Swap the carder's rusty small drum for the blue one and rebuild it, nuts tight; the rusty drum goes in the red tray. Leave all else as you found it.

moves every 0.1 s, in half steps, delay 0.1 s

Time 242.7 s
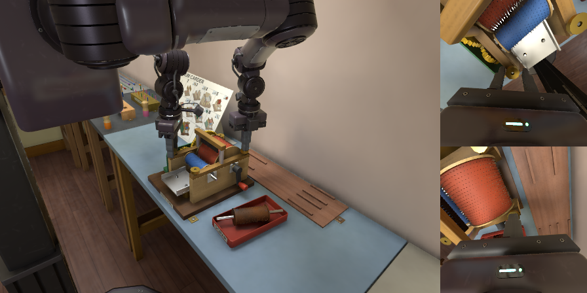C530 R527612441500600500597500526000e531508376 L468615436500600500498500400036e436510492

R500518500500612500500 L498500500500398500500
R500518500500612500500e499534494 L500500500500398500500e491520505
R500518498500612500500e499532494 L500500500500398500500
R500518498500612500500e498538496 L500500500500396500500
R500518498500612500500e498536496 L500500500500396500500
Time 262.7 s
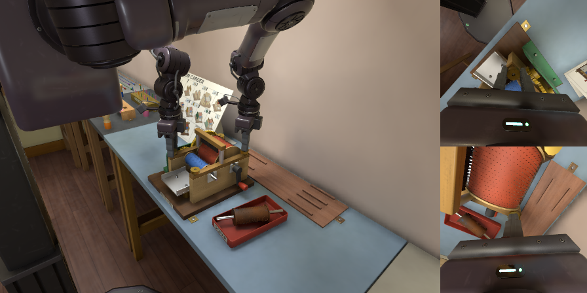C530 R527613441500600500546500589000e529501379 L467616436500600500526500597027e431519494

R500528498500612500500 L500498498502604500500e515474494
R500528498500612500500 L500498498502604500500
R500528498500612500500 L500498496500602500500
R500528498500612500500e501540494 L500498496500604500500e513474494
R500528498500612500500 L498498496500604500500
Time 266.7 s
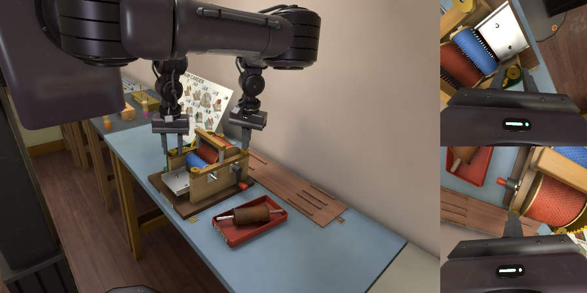C530 R527610441500600500410500543000e533516372 L468615436500600500400500496036e441498487

R503434477502490500540 L495426507500490500500
R506436453500480500540e512422462 L489426524500480500500
R514446430500470500540e510410448 L483438544500470500500
R517464419500466500540e512442432 L478462565500464500500
R515478422498464500527 L477482573500464502500
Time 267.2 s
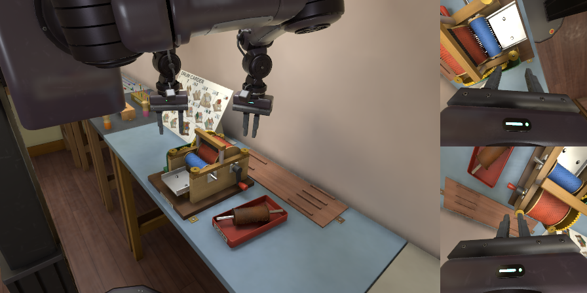C530 R530594431500600501404500529024e536498362 L466597442500600500402500481050e430487492

R511486444498464500500 L481492561500466502500
R506494465500470500500 L486498538500470500500
R502496484500482500500 L494498517500482500500
R501498494
L500500498502500500500
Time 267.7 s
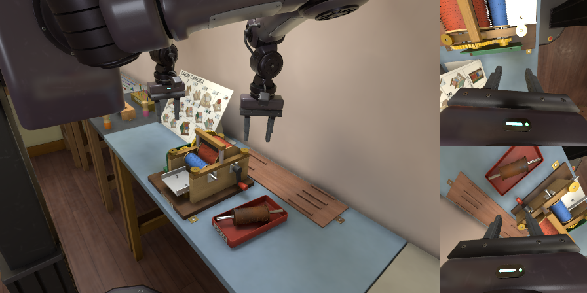C530 R532591418500600501400500501051e538493349 L462595455500600499411500454050e415487498

L498500498
hold
hold
hold
hold
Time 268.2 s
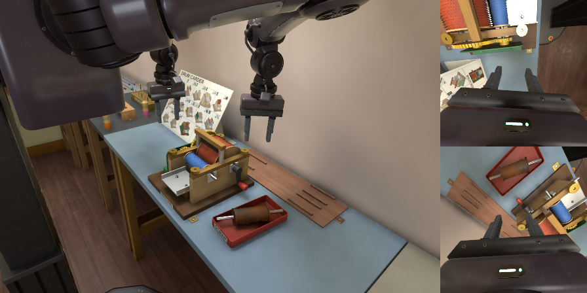C530 R533591418500600500400500501051e538493350 L462595455500600500411500454050e416486498

hold
R498498498
hold
hold
hold
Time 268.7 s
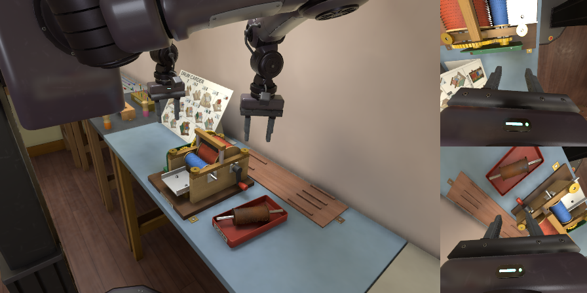C530 R533591418500600500400500501051e538493350 L462595455500600500411500454050e416486498

done
